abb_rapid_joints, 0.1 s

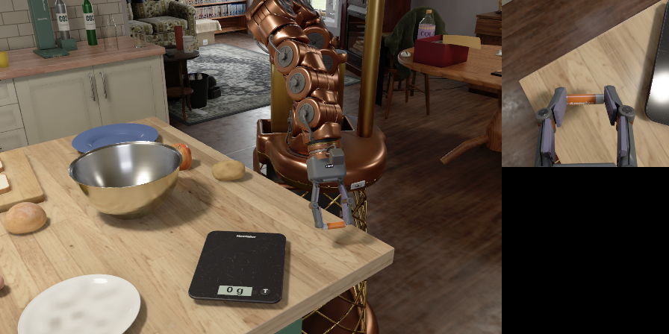R joints -1 5 24 30 -82 9 -143, 594 -36 62, 53 9 -84, 15 -99 -1, 49. Torso joints 576. Camera 1441 -211 586, -91 1 -43, 2 100 -2
MoveAbsJ [-1.2,4.6,24.5,30.3,-81.7,9.4,-143.3], vmax, fine, tool0;
g_MoveTo 49.0;
Set_torso [576.4];

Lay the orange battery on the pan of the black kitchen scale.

MoveAbsJ [-1.0,5.2,23.6,28.7,-80.3,10.1,-138.8], vmax, fine, tool0;
g_MoveTo 39.4;
